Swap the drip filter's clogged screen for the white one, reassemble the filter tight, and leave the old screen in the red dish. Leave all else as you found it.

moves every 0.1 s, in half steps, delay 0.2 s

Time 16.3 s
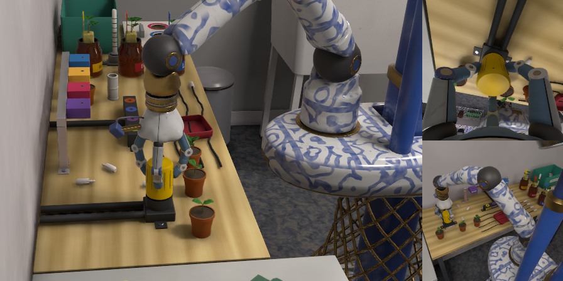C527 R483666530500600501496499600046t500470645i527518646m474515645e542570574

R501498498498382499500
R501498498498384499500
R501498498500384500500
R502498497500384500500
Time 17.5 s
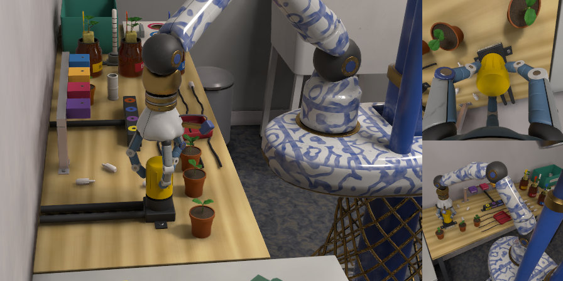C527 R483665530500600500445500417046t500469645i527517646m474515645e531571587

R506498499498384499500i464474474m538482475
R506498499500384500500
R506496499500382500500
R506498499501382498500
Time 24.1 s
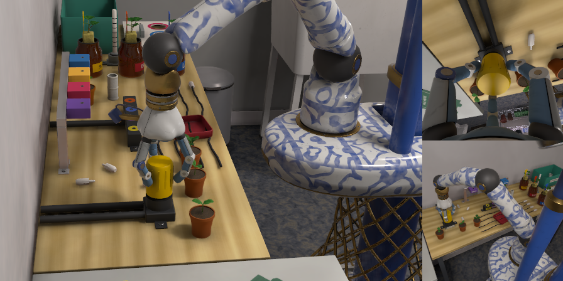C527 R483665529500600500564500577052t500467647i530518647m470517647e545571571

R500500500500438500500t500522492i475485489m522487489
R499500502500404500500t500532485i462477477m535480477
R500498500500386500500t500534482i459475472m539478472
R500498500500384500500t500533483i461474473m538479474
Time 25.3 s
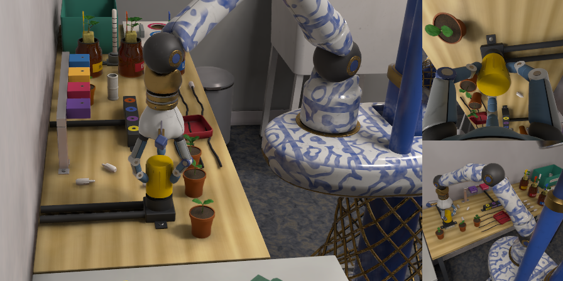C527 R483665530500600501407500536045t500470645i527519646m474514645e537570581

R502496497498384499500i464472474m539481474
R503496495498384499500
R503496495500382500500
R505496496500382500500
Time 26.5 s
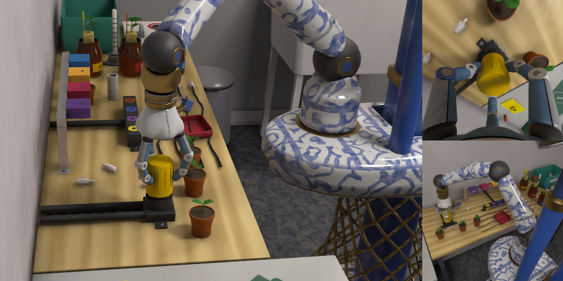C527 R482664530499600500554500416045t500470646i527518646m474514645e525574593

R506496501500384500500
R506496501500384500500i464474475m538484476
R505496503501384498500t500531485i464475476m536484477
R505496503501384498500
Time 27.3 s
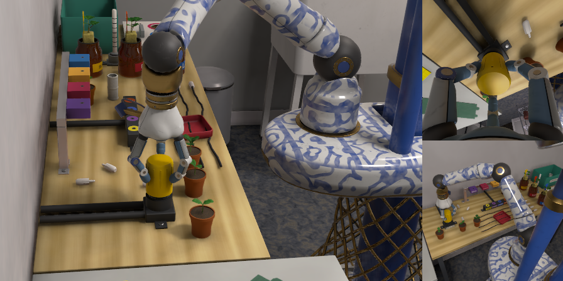C527 R483664530500600500571500571046t500470646i530516646m477516645e515582602

R502494501500484500500t500530485m533482479
R502494501
hold
Ri461477475m533481479
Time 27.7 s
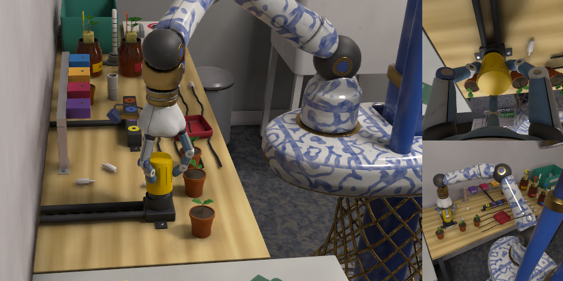C527 R483663530500600500549500587046t500470646i530516646m477516645e515583603

hold
hold
R500476500
R499450502500502500500
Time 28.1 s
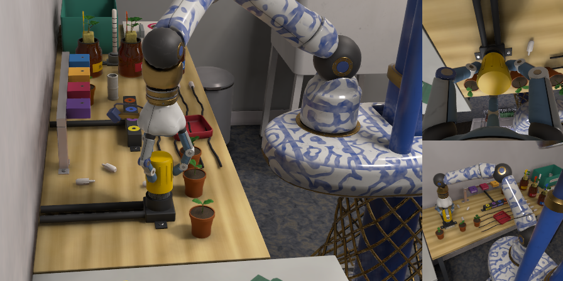C527 R483663530500600500549500587045t500470646i530516646m477516645e515583603

R495430504500512500500
R485426509500520500500t500531485i460477475m533480479
R462440528500528500500
R437462546501530498500e493506515
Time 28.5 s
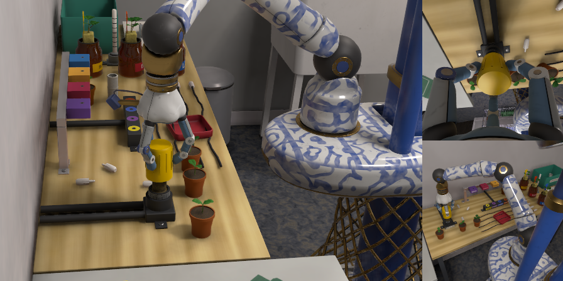C527 R483654530500600500552500586045t500470646i530516646m477516645e517580603

R421488557501532498500e482518517
R418512560502532501500e480522518
R433542553502532501500
R451570538500532500500
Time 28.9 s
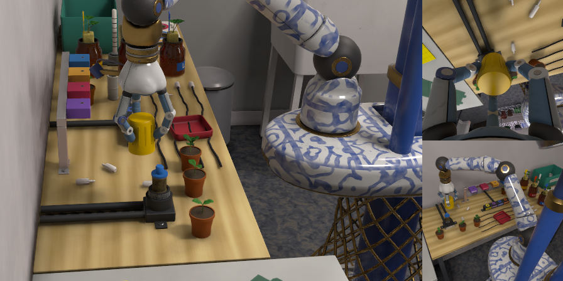C527 R472645538501600499568500573045t500470646i529517646m476515645e516580606

R471594520500532500500t500530486i462477476m533481480
R489602510502532501500
R499596502501532503500
R501582498499532502500
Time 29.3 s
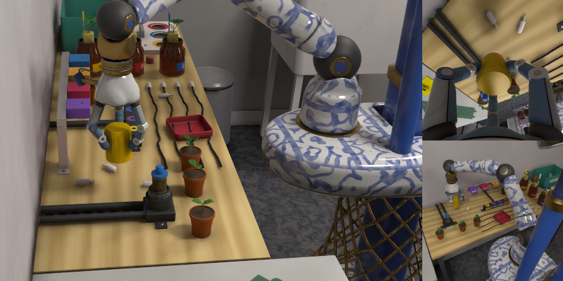C527 R460658547501600500583499555045t500470646i529517646m476515645e512586609

R501560498500532500500
R500540500500528500500
R502518501500518500500
R502506501
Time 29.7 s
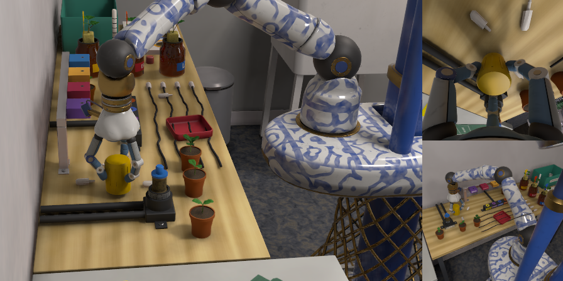C527 R460676547501600500594499534046t500470646i529517646m476515645e509591607

hold
hold
R500500500t500523491i470482485m525485487
R500498500500498500500t500508498i489493497m509495497
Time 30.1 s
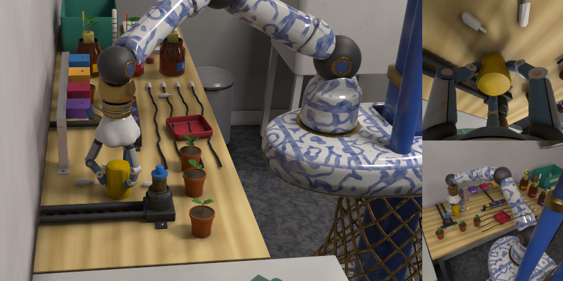C527 R460678547500600500596500526046t500470646i529517646m476515645e509591607

Rt500499500i500500501m500501500
Rt500499500i501500500m500501500
R500498500t500499500i501500500m499501500
R500492500t500498500i501500500m499501500
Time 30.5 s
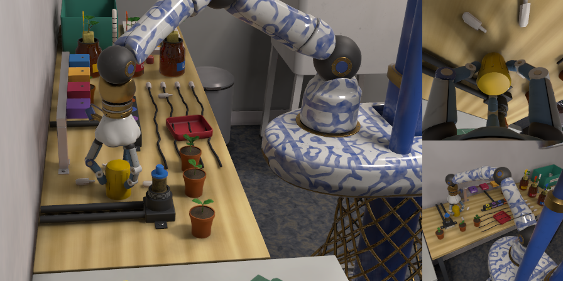C527 R460678547500600500596500527049t500468646i530518647m474516646e509591607

R500468500t500495500i504502500m495503500
R500440500t500494500m493503500
R507414497
R512402491i500500499
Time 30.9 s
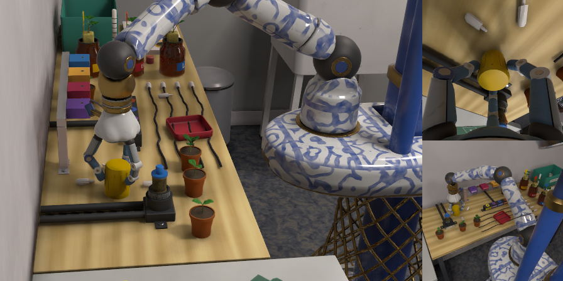C527 R460674547500600500596500527056t500464646i533519647m471518646e509590607

R535416474i499499500
R557440457
R576468445e524474484
R582488440
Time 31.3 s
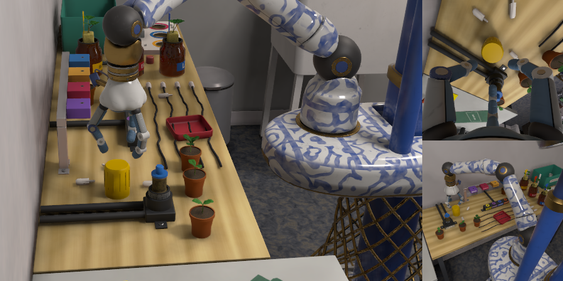C527 R465656543500600500596500527062t500461646i534520646m467520646e515582606

R573502446
R557508457
R532506478
hold
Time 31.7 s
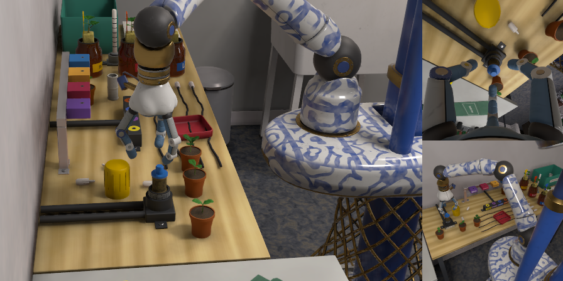C527 R480654532500600501596500527062t500461646i534520647m466520646e519577602

hold
hold
hold
R500506500t500505501i495497500m504497501
R500514500t500510501i490494500m509495501
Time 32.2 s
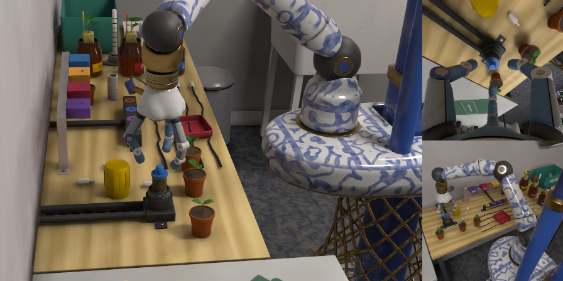C527 R483654530500600500596500527062t500461646i534520647m466520646e520577600

R500518500t500511500i489494500m510494500
R500518500t500513500i489494500m511494500
R500516500t500513500i489494500m511493500
R500514500t500512500i489493500m511494500
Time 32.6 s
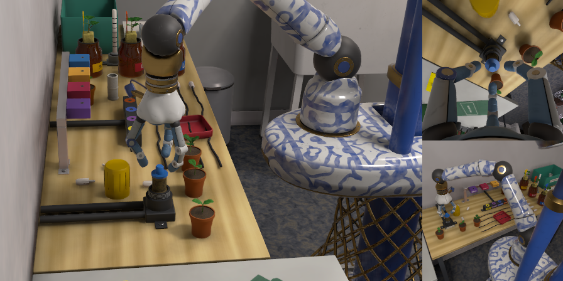C527 R483657530500600500596500527045t500469647i526515647m473516647e519578600

R500512500t500506499i495497499m506496499
R500508500t500505498i494496497m506496497
R500504500t500502500i497499500m502499500
Rt500501500i499499500m501500500
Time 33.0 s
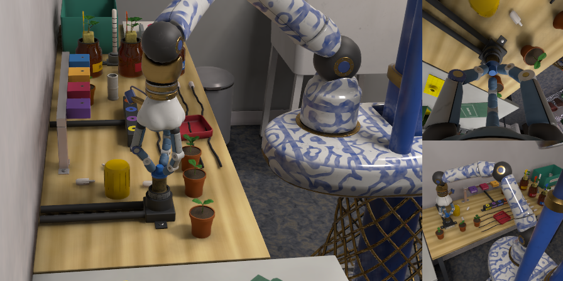C527 R483660530500600500596500527018t500483647i515508647m485509647e519578600

Rt500503499i496497498m504498499
Rm504498498
Rt500504498i496497498m504498498
Rt500504498i495497498m504498498
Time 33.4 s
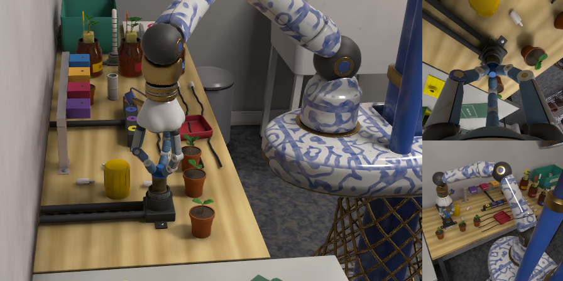C527 R483660530500600500596500527014t500485646i513508646m487508646e519579600

R500496500t500506498i493496497m505497498
R500482500t500505498
R501466494i494495497
R499464471m505497497
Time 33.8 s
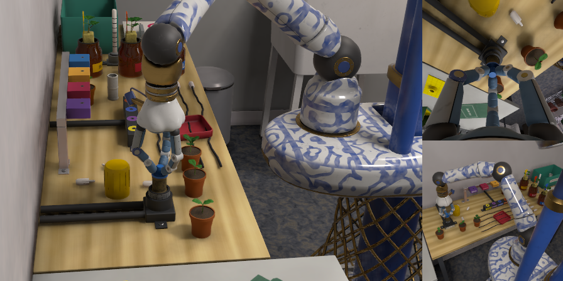C527 R483660530500600500596500527012t500486646i512507646m488507645e519579600

R495474443
R492490418
R491506408
R492530410t500506497i492494495m506496497
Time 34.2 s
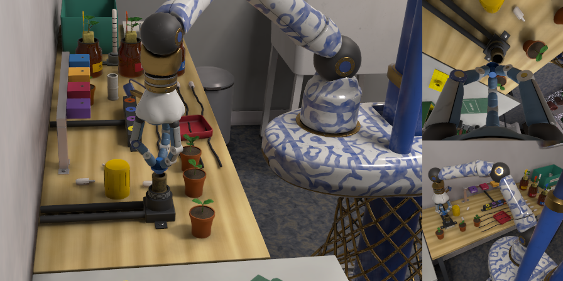C527 R483654524500600500596500527012t500486646i512507646m489507645e519580595

R494554426t500507497i491494495m507496497
R496576453t500508496i490493494m508495496
R499590476
R500588493
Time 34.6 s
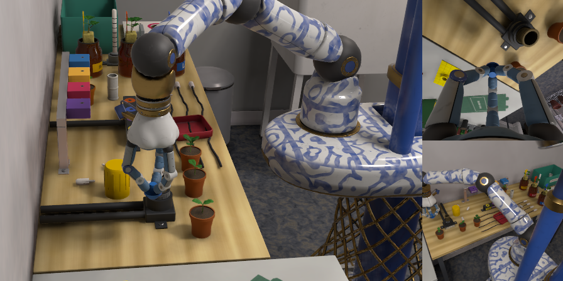C527 R481659506501600501596499527011t500486646i512507646m489507645e518592578

R500576500
R500554500
R500536500
R500518500t500505498i494495497m504497498
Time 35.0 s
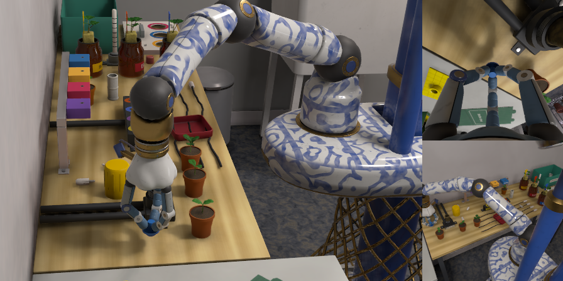C527 R481677503500600501596499527011t500486646i512507646m489506645e516600574

hold
Ri493494496m505497497
Rt500507497i492494495m506496497
Rt500505497i493495496m505497497
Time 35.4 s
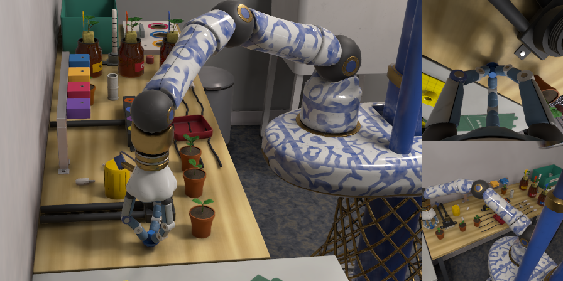C527 R481681503500600500596500527011t500486646i512507646m489506645e515601574

R499500502500498500500t500502499i498498499m502499499
Rt500499500i501500500m499500500
Rt500499500i501501500m499501500
R500500500t500498500i502501500m498501500
R500498500t500497500i502501500m498501500
R500492500t500494500i506503500m495503500
R500470500t500489501i510506501m490506501
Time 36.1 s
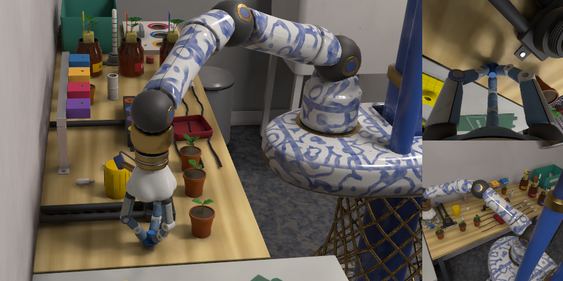C527 R480681503500600500596500528015t500484646i513508646m487507645e515601574

R502444501t500486501i513508501m486508501e504482509
R502418508
R500408519t500494500
R503420542
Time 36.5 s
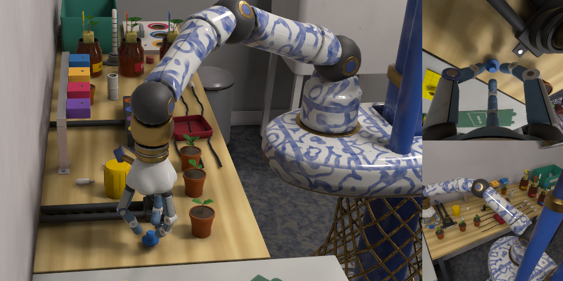C527 R481676503500600500596500528035t500473647i522513647m479512646e515599575

R506444567
R507470589
R510490595
R509506585
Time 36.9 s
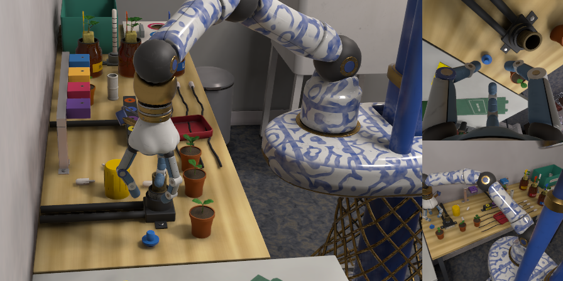C527 R481660511500600500596500528049t500467647i528517647m472516646e517588584

R507510565
R504508535
hold
hold
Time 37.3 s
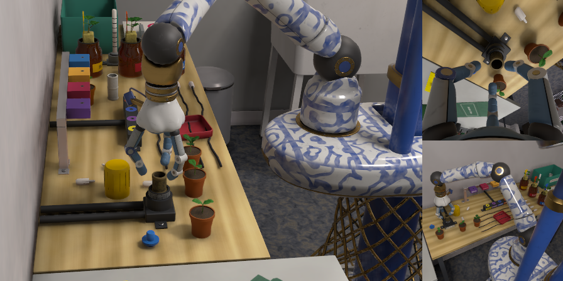C527 R483660528500600500596501528049t500467647i528517647m472516646e519579599

R499500502
R499500502500498500500
hold
hold
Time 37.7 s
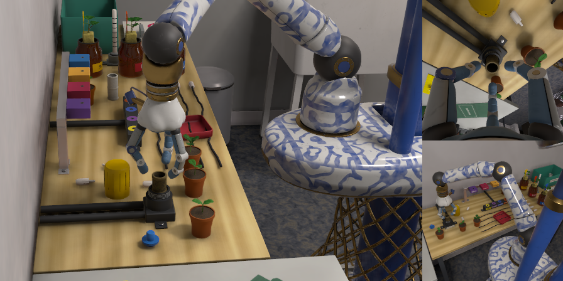C527 R483660530500600500596500528049t500467647i528517647m472516646e519578600

hold
R500516500t500506500i495497500m504497500
R498532499t500512500i490494500m509495500
R497536501t500512500i489493500m510494500
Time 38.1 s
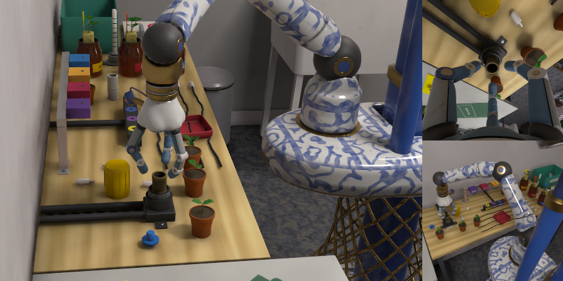C527 R483660530500600500596500529049t500467647i528517647m472516646e519578600

R500528500t500501500i498498499m502499500
R500516500t500510496i487492494m512493495
Rt500519491i476486486m523487487
Ri477487487
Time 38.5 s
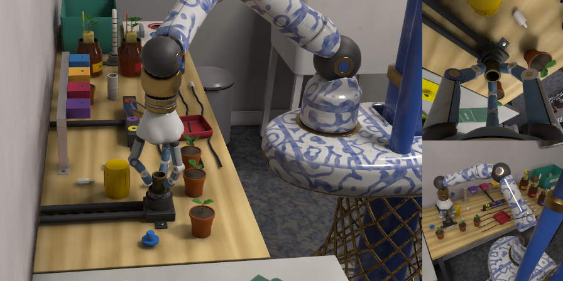C527 R483667530500600500596500529030t500477647i520511647m480512646e517580600

Rt500521489i474485483m524486484
Rt500523487i471483480m527484482
Rt500525486i468482477m529483479
Rt500528484i466481474m531481476
Rt500528483i465480472m532480475
R500496500m532481475
Ri466481473
Rt500527484i466481474m531481476
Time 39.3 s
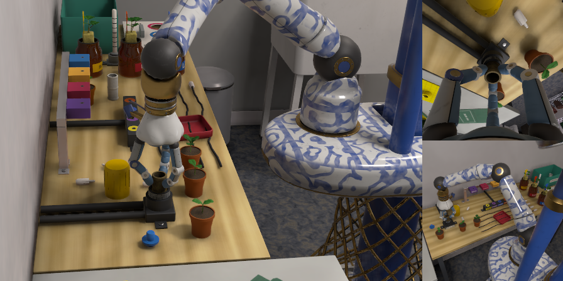C527 R483668530500600500596500529022t500481645i517510645m484510645e517581599

Rt500522488i471484480m526484482
Rt500519490i475486484m522486486
hold
R500490500
R502480501
R502466501
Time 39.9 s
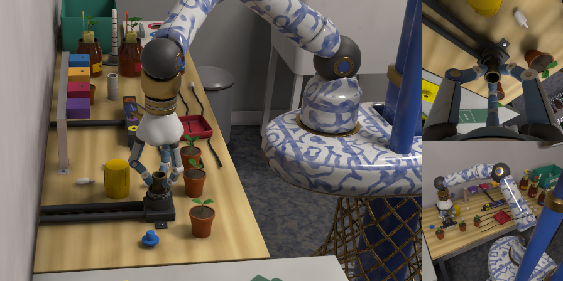C527 R483667530500600500596500529023t500481645i517510645m483510645e517581599

R500452500t500520490i475484483m525486484
R500440500t500523488i472482480m528485481
R501428503t500525486i469481477m531484478
R503432514500506500500t500526485i469481476m531483477
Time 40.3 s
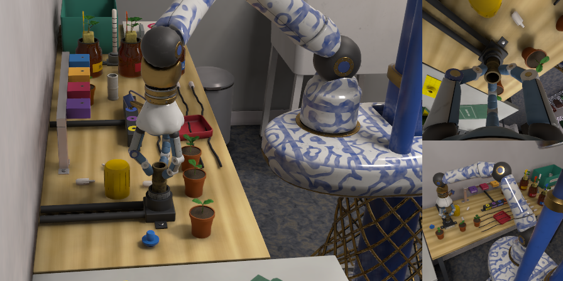C527 R483660530500600500596500529023t500481646i516510645m483509645e518579600

R505450531500514500500
R506474551500524500500t500525485i470481477m530484478
R509486569501534498500t500520490i476484484m525487485e527468552
R511494577501538498500t500517492i479486487m522489488
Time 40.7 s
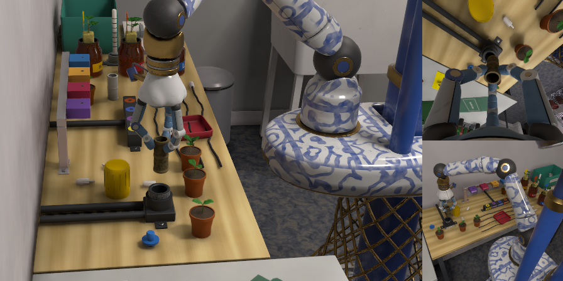C527 R483648534499600500597501522022t500481646i516510645m483509645e523573603

R511496582501538498500t500520489i475484483m525487484
R512498580501538498500t500523487i472482480m528485481
R512500580500540500500t500525485i470481477m530484478
R512500580500540500500t500522487i473482480m528486481
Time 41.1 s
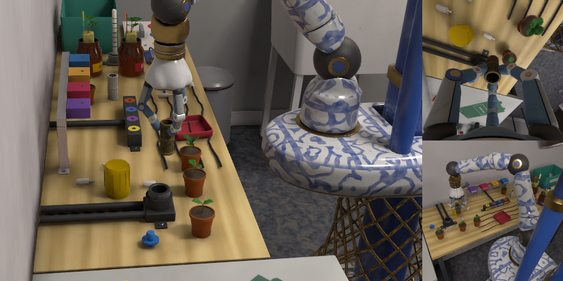C527 R486647550500600500600500496023t500481646i516510645m483510645e530566613

R511498582501538498500t500523487i472482479m529485480
R511498582501538498500t500525486i469480476m531483478
R512500580501538498500t500523487i471482478m528484480
R512498580501540498500t500518491i477485485m523488486
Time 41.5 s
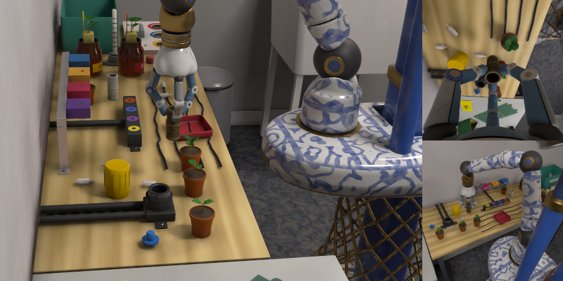C527 R488647567500600500595500468022t500481645i517510645m483510645e541558621

R512498580501538498500
R512498580500538500500
R512500580500538500500
R511500582501538498500t500518491
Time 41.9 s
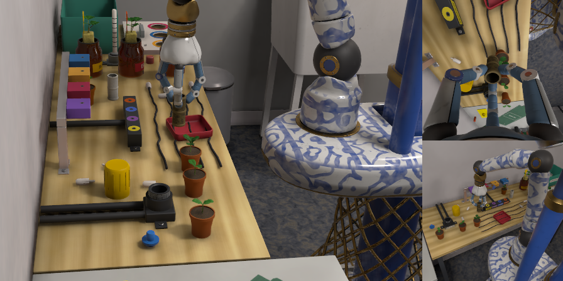C527 R491647584500600499582500443023t500481646i517510645m483510645e553553623

R511500582501538498500m522489487
R512498580503538499500
R512498580503538499500
R512502580501540498500
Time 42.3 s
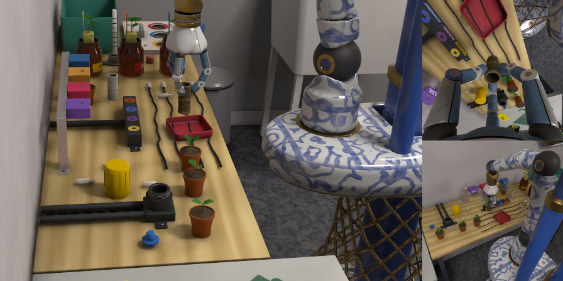C527 R493647600500600499563499422023t500481646i517510645m483510645e563550622

R511508577500540500500
R511520570502538501500
R509536555503538499500
R506548536501538498500
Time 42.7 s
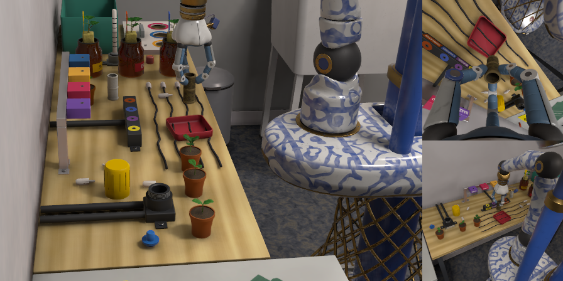C527 R496648617500600499538499408023t500481646i517510645m483510645e568549620

R501554517500538500500t500520489i475483482m525487484
R501552506500538500500t500523487i472482479m528486481
R500544500500538500500t500525485i469480476m531484478
R500528500500530500500
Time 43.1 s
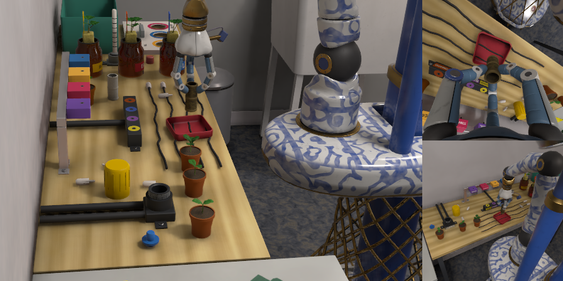C527 R497659623500600500511500401023t500481646i517510645m483510645e565550624

R500512500502516501500t500520490i475484483m525487485
Rt500517492i478485486m522489487
Ri477485485
R500500500t500518491
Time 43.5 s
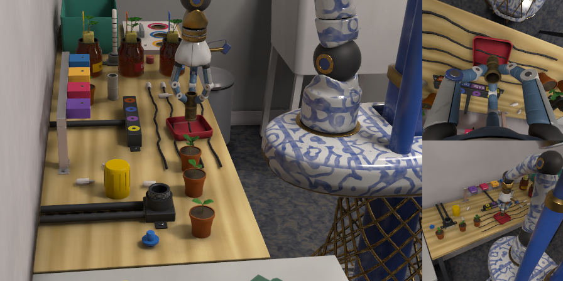C527 R497664623500600500494500400023t500481645i517510645m483510645e561551627

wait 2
Ri478486486m521489488
hold
R500510500t500514494i482488490m517492491
R500532500t500511495i486490492m514494493
R501544498t500509496i488492493m511495495
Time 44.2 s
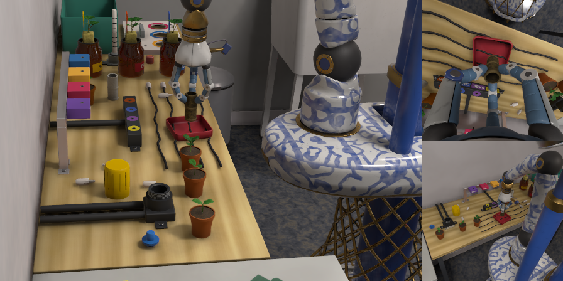C527 R497664623500600500494500400023t500481646i517510645m483510645e561551627

R501538498t500508497i489493495m509496496
R500522500t500507497i490493495m508496497
R500508500i491494495m507497497
R500502500t500506497
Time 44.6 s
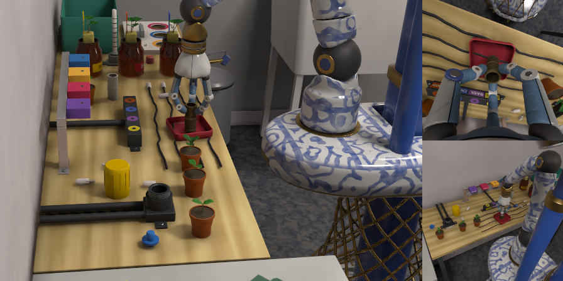C527 R497672623500600500494500400024t500480646i518510646m483510645e556553630

hold
Rt500505498i492495496m506497497
Rt500503499i496497498m503499499
R500498500500498500500t500501500i500500501m500500501
Rt500499500i501500500m499501500
R499498502500500500500t500498500i501501500m499501500
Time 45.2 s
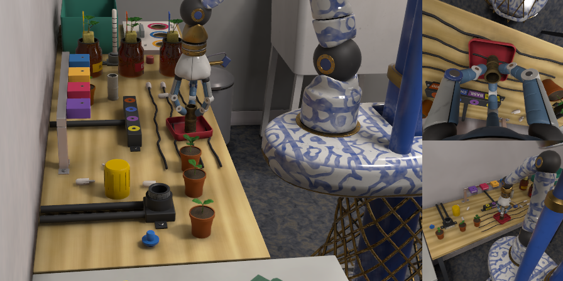C527 R497672623500600500494500400025t500479646i518510646m482511646e555554630

Ri502501499m498501499
R500496500t500497500m498501500
R500484500500498500500t500492500i507504500m492504500
R496462502500494500500t500487500i511507501m488506501
